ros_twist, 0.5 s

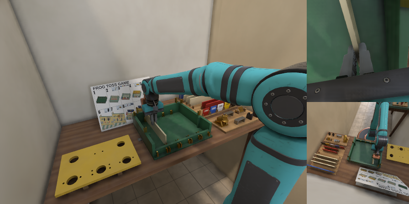R 563 60 890, 0 0 -100, 2 100 0, 7. Base. Camera -72 333 1354, 83 -36 -43, -43 -90 -6

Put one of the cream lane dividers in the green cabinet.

twist: {linear: {x: 0.000, y: 0.000, z: -0.035}, angular: {x: 0.02, y: -0.01, z: 0.00}}
gripper: {position: 0.027}
cmd_vel: {linear: {x: 0.000, y: 0.000}, angular: {z: 0.000}}
